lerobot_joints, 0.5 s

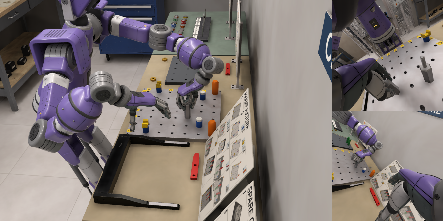R joints 20 59 36 114 90 -91 -20, 388 -383 243, 14 10 -98, 81 56 17, 96, tips 15 -12 123, 21 106 124, 4 106 125, -13 107 122. L joints 97 -4 -94 35 115 -104 -130, 473 -19 65, -1 0 -100, 99 17 -1, 19, tips 16 -28 124, 24 -62 125, 6 -61 125, -10 -43 56. Torso joints 495. Base. Camera 626 -1335 924, -15 82 -55, 99 15 -6
{"right_j1.pos": 19.6, "right_j2.pos": 59.0, "right_j3.pos": 35.5, "right_j4.pos": 114.0, "right_j5.pos": 89.9, "right_j6.pos": -90.9, "right_j7.pos": -20.2, "right_grip.pos": 100, "right_thumb_x.pos": 15.0, "right_thumb_y.pos": -12.1, "right_thumb_z.pos": 123.0, "right_index_x.pos": 21.1, "right_index_y.pos": 105.8, "right_index_z.pos": 124.2, "right_middle_x.pos": 4.0, "right_middle_y.pos": 106.4, "right_middle_z.pos": 125.3, "right_ring_x.pos": -12.5, "right_ring_y.pos": 106.8, "right_ring_z.pos": 121.6, "left_j1.pos": 96.9, "left_j2.pos": -3.9, "left_j3.pos": -93.9, "left_j4.pos": 34.9, "left_j5.pos": 115.2, "left_j6.pos": -104.4, "left_j7.pos": -129.7, "left_grip.pos": 19, "left_thumb_x.pos": 15.8, "left_thumb_y.pos": -27.8, "left_thumb_z.pos": 124.3, "left_index_x.pos": 24.1, "left_index_y.pos": -61.5, "left_index_z.pos": 125.5, "left_middle_x.pos": 5.5, "left_middle_y.pos": -61.4, "left_middle_z.pos": 125.4, "left_ring_x.pos": -9.9, "left_ring_y.pos": -42.9, "left_ring_z.pos": 55.8, "t1.pos": 495.3, "forward.pos": 0.0, "left.pos": 0.0, "turn_left.pos": 0.0}

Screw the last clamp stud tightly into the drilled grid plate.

{"right_j1.pos": 19.7, "right_j2.pos": 59.1, "right_j3.pos": 35.7, "right_j4.pos": 114.1, "right_j5.pos": 90.1, "right_j6.pos": -91.0, "right_j7.pos": -20.1, "right_grip.pos": 100, "right_thumb_x.pos": 14.9, "right_thumb_y.pos": -12.0, "right_thumb_z.pos": 123.1, "right_index_x.pos": 21.1, "right_index_y.pos": 105.6, "right_index_z.pos": 124.3, "right_middle_x.pos": 3.9, "right_middle_y.pos": 106.3, "right_middle_z.pos": 125.3, "right_ring_x.pos": -12.6, "right_ring_y.pos": 106.7, "right_ring_z.pos": 121.6, "left_j1.pos": 97.2, "left_j2.pos": 9.8, "left_j3.pos": -93.3, "left_j4.pos": 54.8, "left_j5.pos": 121.5, "left_j6.pos": -86.0, "left_j7.pos": -100.6, "left_grip.pos": 35, "left_thumb_x.pos": 15.8, "left_thumb_y.pos": -22.4, "left_thumb_z.pos": 124.3, "left_index_x.pos": 23.7, "left_index_y.pos": -70.3, "left_index_z.pos": 125.6, "left_middle_x.pos": 5.5, "left_middle_y.pos": -70.3, "left_middle_z.pos": 125.5, "left_ring_x.pos": -9.9, "left_ring_y.pos": -40.8, "left_ring_z.pos": 61.5, "t1.pos": 494.4, "forward.pos": -0.1, "left.pos": 0.1, "turn_left.pos": 0.0}
